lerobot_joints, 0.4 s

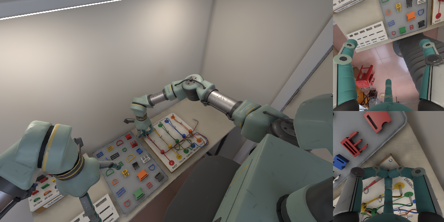R joints 82 23 -111 66 -109 78 -77, 592 -181 781, -1 0 -100, 14 -99 0, 2, tips 0 -9 132, 7 4 131, -8 4 132. L joints 110 42 -93 120 -108 112 -48, 405 172 1070, 0 0 -100, 0 -100 0, 142, tips 0 82 147, 71 -41 147, -71 -41 147. Torso joints 365. Base. Camera 159 149 1537, 43 -54 -73, -78 -62 -1
{"right_j1.pos": 82.5, "right_j2.pos": 23.0, "right_j3.pos": -110.7, "right_j4.pos": 65.8, "right_j5.pos": -108.5, "right_j6.pos": 77.6, "right_j7.pos": -76.7, "right_grip.pos": 2, "right_thumb_x.pos": 0.0, "right_thumb_y.pos": -9.5, "right_thumb_z.pos": 131.6, "right_index_x.pos": 7.2, "right_index_y.pos": 4.3, "right_index_z.pos": 130.8, "right_middle_x.pos": -8.4, "right_middle_y.pos": 4.5, "right_middle_z.pos": 131.5, "left_j1.pos": 110.4, "left_j2.pos": 41.7, "left_j3.pos": -92.7, "left_j4.pos": 120.0, "left_j5.pos": -108.1, "left_j6.pos": 112.2, "left_j7.pos": -48.4, "left_grip.pos": 100, "left_thumb_x.pos": 0.0, "left_thumb_y.pos": 82.0, "left_thumb_z.pos": 146.6, "left_index_x.pos": 71.1, "left_index_y.pos": -41.1, "left_index_z.pos": 146.5, "left_middle_x.pos": -71.1, "left_middle_y.pos": -41.0, "left_middle_z.pos": 146.5, "t1.pos": 365.2, "forward.pos": 0.0, "left.pos": 0.0, "turn_left.pos": 0.0}

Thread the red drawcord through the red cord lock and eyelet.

{"right_j1.pos": 81.8, "right_j2.pos": 22.3, "right_j3.pos": -110.8, "right_j4.pos": 64.3, "right_j5.pos": -108.6, "right_j6.pos": 76.9, "right_j7.pos": -77.8, "right_grip.pos": 0, "right_thumb_x.pos": 0.0, "right_thumb_y.pos": -7.6, "right_thumb_z.pos": 130.4, "right_index_x.pos": 4.8, "right_index_y.pos": 2.9, "right_index_z.pos": 129.9, "right_middle_x.pos": -6.4, "right_middle_y.pos": 1.5, "right_middle_z.pos": 129.8, "left_j1.pos": 110.4, "left_j2.pos": 41.7, "left_j3.pos": -92.7, "left_j4.pos": 120.0, "left_j5.pos": -108.1, "left_j6.pos": 112.2, "left_j7.pos": -48.4, "left_grip.pos": 100, "left_thumb_x.pos": 0.0, "left_thumb_y.pos": 82.0, "left_thumb_z.pos": 146.6, "left_index_x.pos": 71.1, "left_index_y.pos": -41.1, "left_index_z.pos": 146.5, "left_middle_x.pos": -71.1, "left_middle_y.pos": -41.0, "left_middle_z.pos": 146.5, "t1.pos": 365.2, "forward.pos": 0.0, "left.pos": 0.0, "turn_left.pos": 0.0}
